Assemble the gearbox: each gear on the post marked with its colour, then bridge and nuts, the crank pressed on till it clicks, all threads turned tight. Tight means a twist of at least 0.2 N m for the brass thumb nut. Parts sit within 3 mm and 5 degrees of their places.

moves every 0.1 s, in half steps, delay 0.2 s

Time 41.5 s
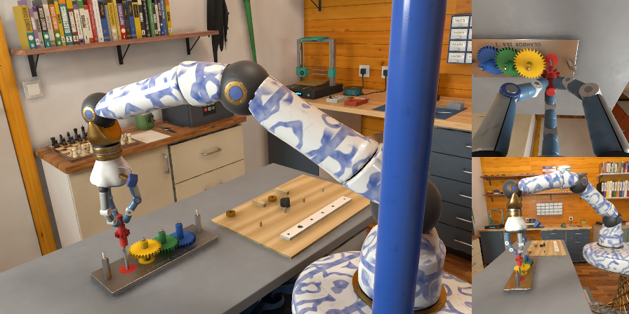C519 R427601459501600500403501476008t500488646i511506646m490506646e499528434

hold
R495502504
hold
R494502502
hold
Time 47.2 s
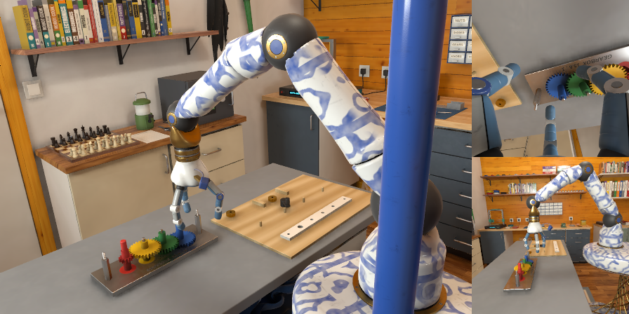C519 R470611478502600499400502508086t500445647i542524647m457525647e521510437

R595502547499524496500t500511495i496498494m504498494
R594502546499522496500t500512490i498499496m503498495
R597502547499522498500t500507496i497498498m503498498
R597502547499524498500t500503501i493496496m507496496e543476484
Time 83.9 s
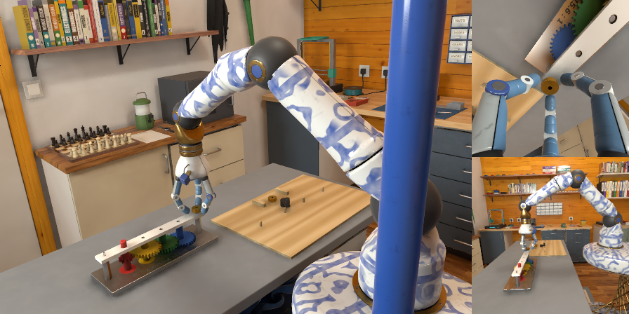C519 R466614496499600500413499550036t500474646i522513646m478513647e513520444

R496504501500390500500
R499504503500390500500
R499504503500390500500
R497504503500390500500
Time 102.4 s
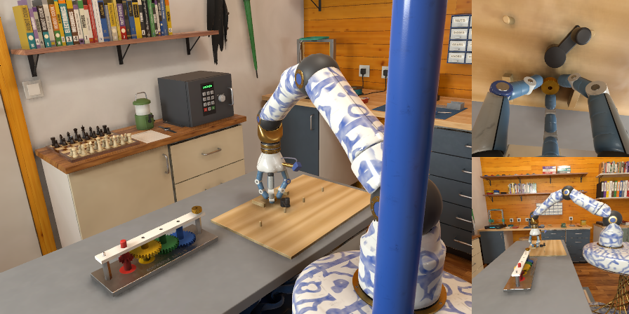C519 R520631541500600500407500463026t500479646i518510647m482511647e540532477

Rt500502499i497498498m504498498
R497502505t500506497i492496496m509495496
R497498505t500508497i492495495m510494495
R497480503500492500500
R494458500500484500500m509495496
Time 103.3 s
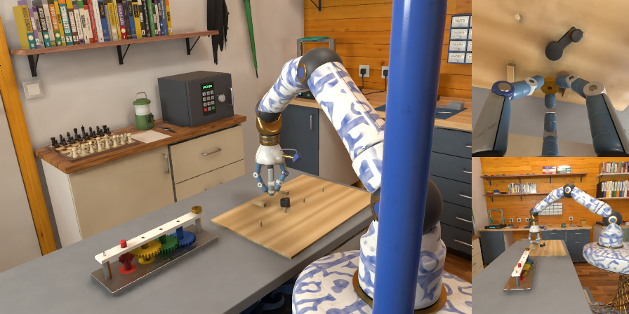C519 R519623539500600501412500453022t500480646i516509646m483509646e541527474

R432464444497460499500t500507497i493496496m509495496
R426476440497460499500
R423486436500460500500
R422492434498458501500i493495497
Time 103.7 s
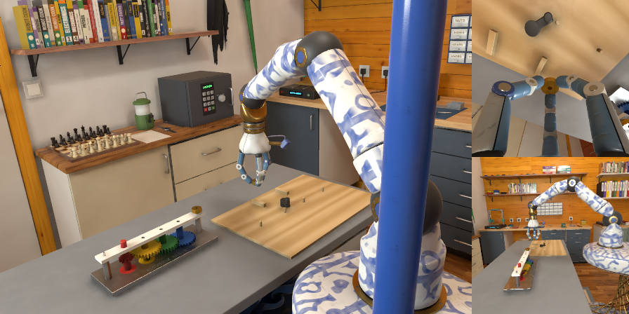C519 R506611528500600501429501430022t500481646i516509646m483510646e538519465

R420496433498458501500
R416500432498458501500
R417500430500458500500
R419500431500458500500
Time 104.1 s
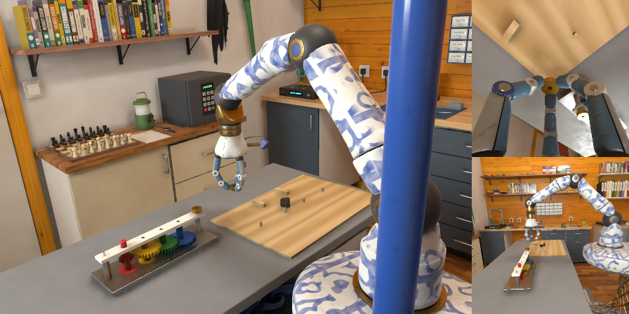C519 R490609514500600501454501411022t500481646i516509646m483510646e533516459

R417502432498458501500
R417504432498458501500
R417502430498456501500
R419502429498456501500e473490462
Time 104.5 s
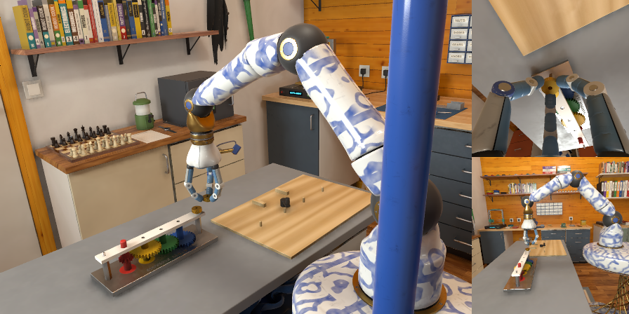C519 R472608498500600501485501401022t500481646i516509646m483510646e527516454

R417502432500458500500
R417502430501458502500
R417504430499458503500
R417502430498458501500
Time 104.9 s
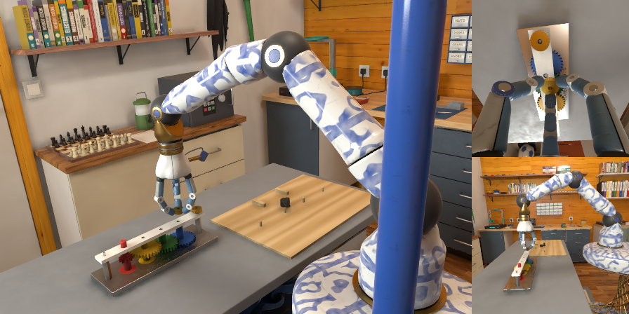C519 R454608483501600500517500402022t500481646i516509646m483510646e518519450

R417502430500458500500i491495496
R417502430501458502500
R417502430499458503500
R421504435499458503500t500508497i491494495m510494495
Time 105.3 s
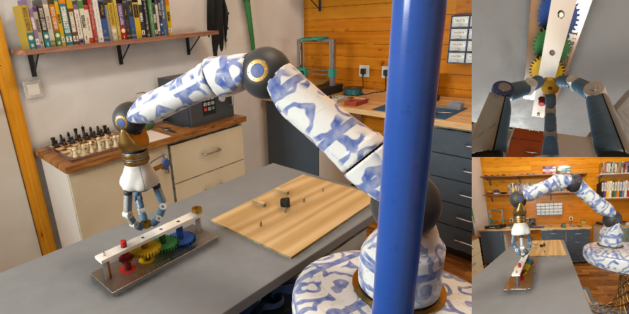C519 R437608467501600500548500412022t500481646i516509646m483510646e508525447

R436514449501466502500t500509496i490493494m512493494
R454520466500476500500i489493494
R474514485t500508497i491495496m510494495
R489506497t500506497i493496497m508495496
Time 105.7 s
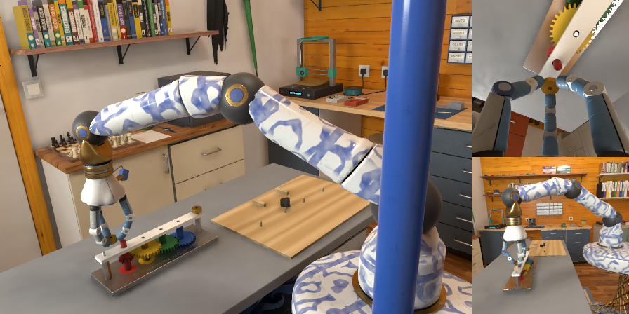C519 R421609453500600500572500430022t500481646i516509646m483509646e497536441

R496502501501500502500
Ri493495497m509495496
hold
R495502504500498500500
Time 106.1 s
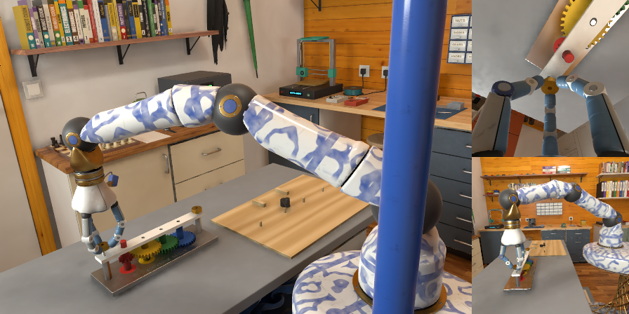C519 R418611450500600500575500434022t500481646i516509646m483509646e495539440

R495504504500490500500
R495508504500484500500
R495510504500480500500
R494512502500478500500
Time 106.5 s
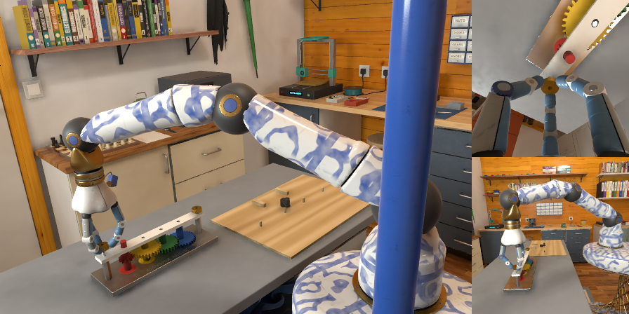C519 R418611450500600500577500436022t500481646i516509646m483509646e495539440

R494512502500478500500
R497512503500480500500
R497508503500488500500
hold
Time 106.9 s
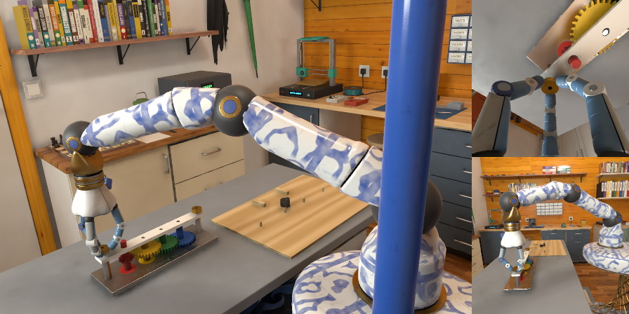C519 R417613450500600500586500449022t500481646i516509646m483510646e495540441

Rt500508497i492495496m510495495
Rt500507498i493495497m509496496
R495504504500508500500
R495504504498546501500
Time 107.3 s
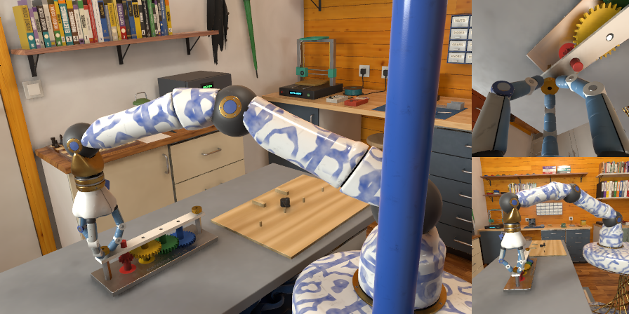C519 R418614450500600500589500454022t500480646i516509646m483509646e495540441

R497504503498586501500t500508497i492494496m510495496
R497504503499606498500i490494495m510493495
R497504503499610498500t500509496i488494494m511491494
R497504503499610498500
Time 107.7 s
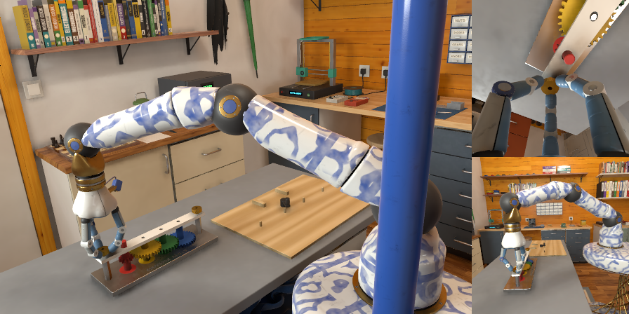C519 R418614450499600500561500421022t500481646i516508646m484510646e495539440

R496504501499610498500
R494504502499610498500m512492494
R495504504499610498500
R495504504499610498500
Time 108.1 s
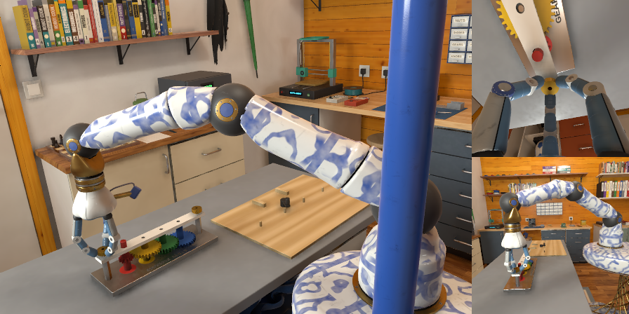C519 R418614450500600500482500402022t500481646i516509646m483509646e494538436

R495504504500610500500
R495504504500612500500
R495504504497610499500
R495504504497608499500
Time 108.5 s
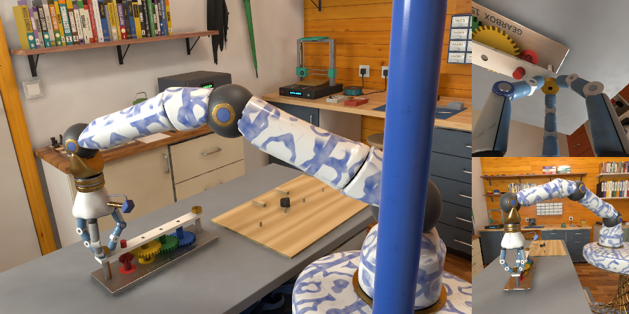C519 R418614450500600501415500447022t500481646i516509646m484510646e493538433

R495504504500608500500e502474461
R495504504500610500500
R495504504499612498500
R495504504499610498500
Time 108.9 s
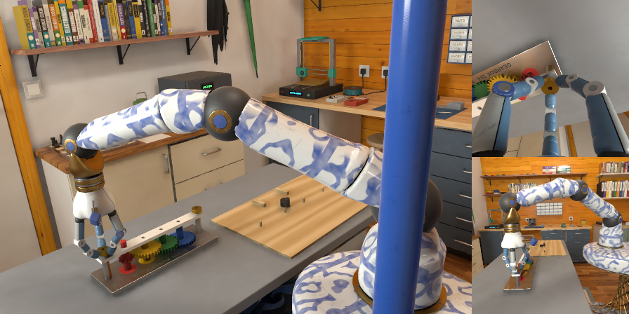C519 R417614450500600500404500527021t500481646i516508646m484510646e491538429

R495504504500610500500
R495504504500610500500
R495504504498610501500
R495504504500610500500
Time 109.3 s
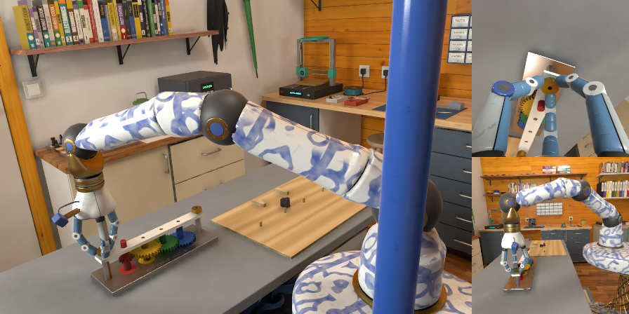C519 R417614450500600500455500590022t500481646i516508646m484509646e490539426

R495504504500610500500
R495504504499612498500
R495504504497610499500
R495506504500610500500
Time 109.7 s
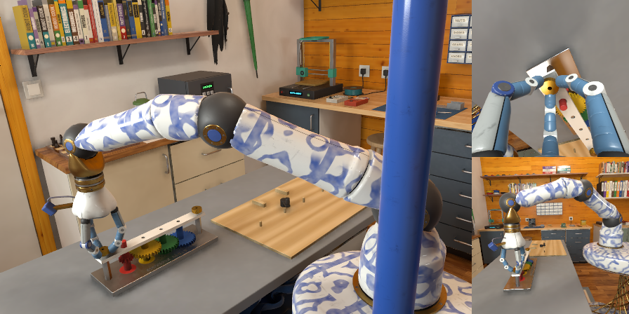C519 R417614450500600500536500593022t500481646i516508646m484509646e489539423

R495504504500610500500t500507497i492496496m508494496
R495504504500610500500t500502499i497499499m503498499
R495504504500596500500t500499500i501500500m499500500
R495504504500516500500t500498500i501500500m499500500e507480468
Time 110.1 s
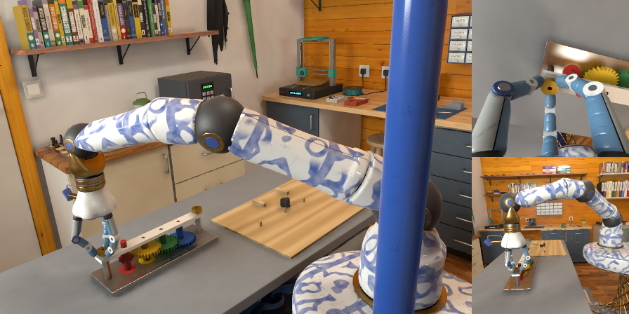C519 R418614450500600500593501536022t500481646i516509646m483509646e488540420

R494504502502434499500t500498500i502501500m499500500
R494502502502396499500t500498500i502501500m499501500
R496498501500390500500t500496500i505503500m497503500
R497500503500390500500m496503499
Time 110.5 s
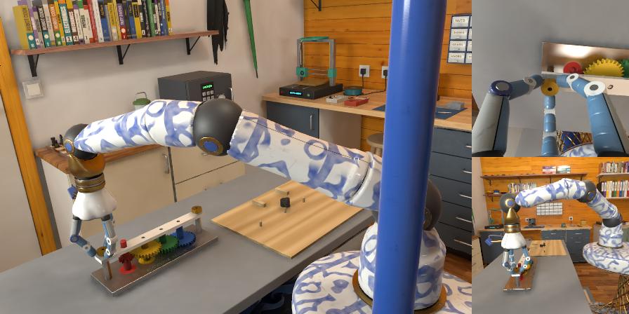C519 R417614450500600500591500541026t500478646i518510646m481510647e488541418

R495502504500390500500m497502500
R494502502500390500500
R496502501500390500500t500499500i501501500
R497502503500390500500
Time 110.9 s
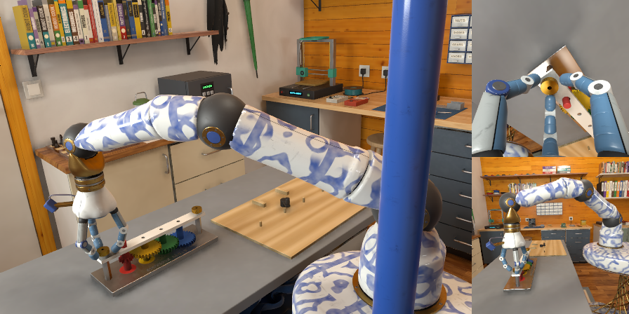C519 R417614450500600500531500595035t500475646i522512646m478513646e489540422

R495502504500390500500
R495502504501390502500
R496502501501390502500
R497502503500390500500
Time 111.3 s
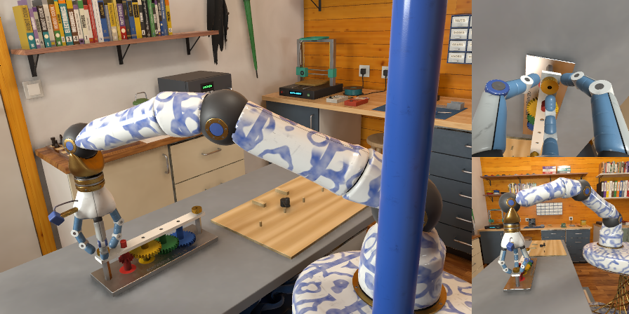C519 R417614450500600500450500586036t500474646i522513646m477513647e490539426

R496502501500390500500
R495502504500390500500
R497502503502390499500
R496504501500390500500
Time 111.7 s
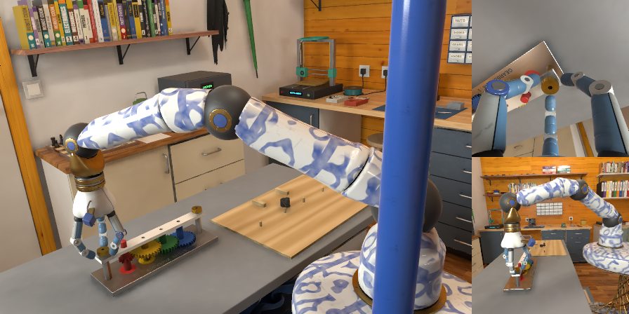C519 R417614450499600500402500521036t500474646i522513646m477513647e492538429

R496504501500390500500
R495504504500390500500
R495504504500388500500e514476498
R496504501501388502500
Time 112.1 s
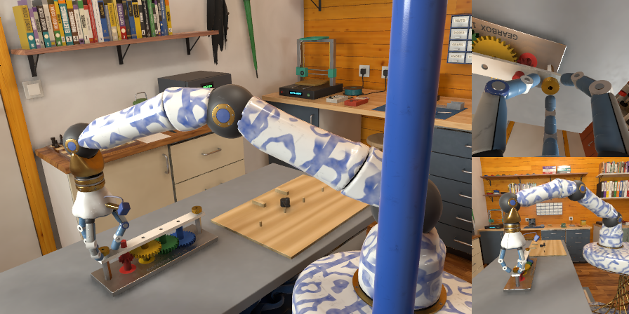C519 R417614450500600500419500442036t500474646i522513646m477513647e493538433

R496502501501390502500
R495502504500390500500
R495504504500390500500t500502500i498499500m503499500
R496504501500390500500t500508500i493496500m508496500
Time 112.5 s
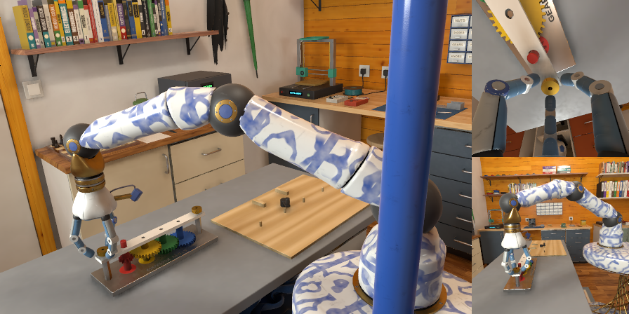C519 R417614450500600500489500401036t500474646i522513646m477513647e493538436

R497502503501390502500t500510500i492495500m505497500
R495502504501388502500t500504500i496498500m505497500
R496502501500396500500i499500500m501499499
R496502501500436500500t500503499i496497498m507497497
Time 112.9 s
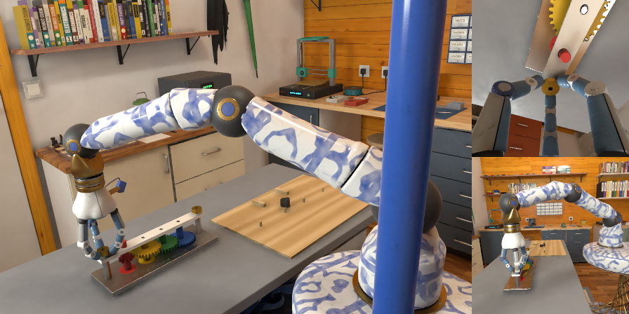C519 R417614451500600500566500425024t500481647i517510647m482511647e494540439

Rt500508497i491494495m511495495
Rt500509496i490493495m512495495
Rt500507497i493494496m509496496
R495502504500508500500
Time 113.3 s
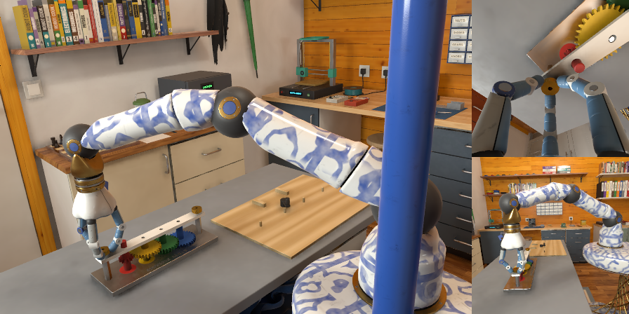C519 R417614450500600500590500456023t500481647i516510646m483509646e495541441

R497502503500546500500
R497502503500588500500
R495502504499608498500t500507497i491496496m508494496
R495502504497610499500t500508496i490495495m509493495
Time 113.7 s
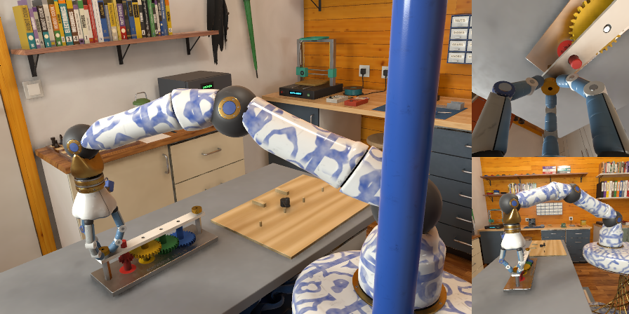C519 R417614450500600500577500436022t500481646i517508646m484510646e494540441

R497502503499610498500t500509496i488495495m510492495
R496502501499610498500i487494494
R494502502499610498500
R495500504500610500500
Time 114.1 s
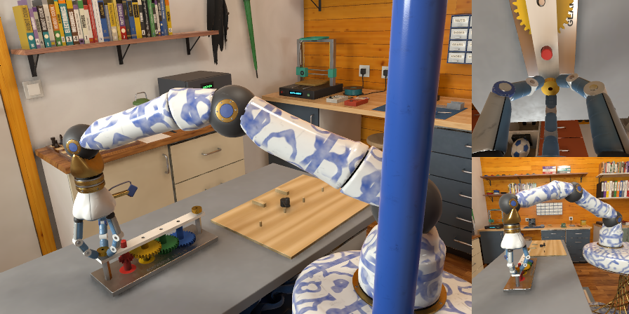C519 R417615450500600500505500400022t500481646i517509646m484510646e494539438

R495502504500612500500t500509496m510492494
R495502504500610500500
R495502504497610499500
R494502502497610499500
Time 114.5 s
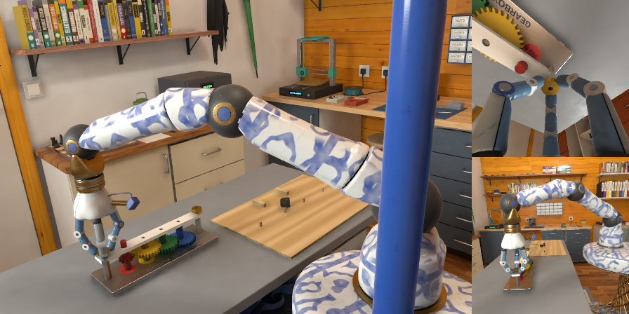C519 R417615450500600500429500430021t500481646i517509646m485510646e493538434

R494502502499610498500i487495494m509492495e504474461
R494502502500612500500
R495502504500612500500
R495502504500610500500
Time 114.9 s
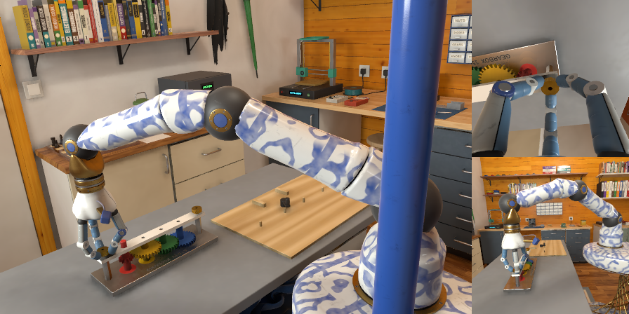C519 R417615450500600500400500506021t500481646i517508646m485510646e492538430

R495502504499610498500
R495502504498610501500
R495502504500610500500
R495502504500610500500
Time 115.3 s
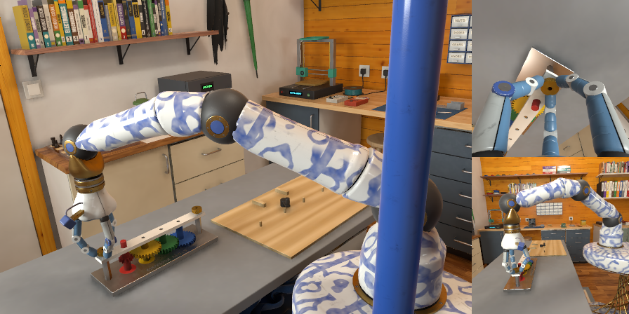C519 R417615450500600500437500578021t500481646i516508646m484509646e490539427

R495502504500610500500
R495502504500610500500
R495502504499612498500
R495502504498612501500i490494495m510492495
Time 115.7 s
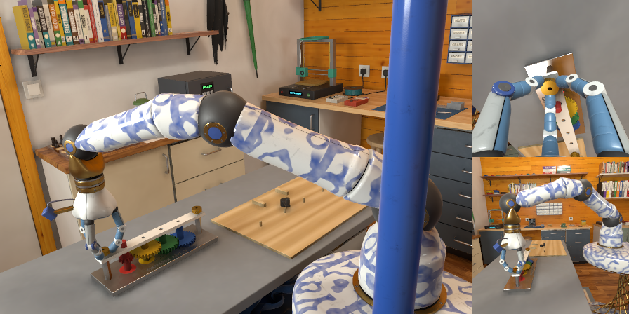C519 R417615450500600500515500599021t500481646i516509646m484509646e489539423

R495502504500610500500
R495502504500610500500t500507497i492495496m508494496
R495502504500610500500t500502499i497499499m503498499e504484459
R495502504500594500500t500499500i501500500m500500499
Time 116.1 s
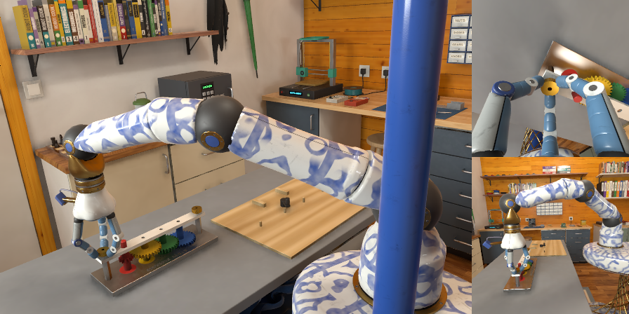C519 R417615450500600500584500555022t500481646i516509646m483509646e488540421

R495502504500518500500t500498500i501501500m499500500
R494500502500436500500t500498500i501501500m499500500
R496500501500396500500t500497500i502501500m498500500
R496500501502388499500t500496500i504502499m497502499
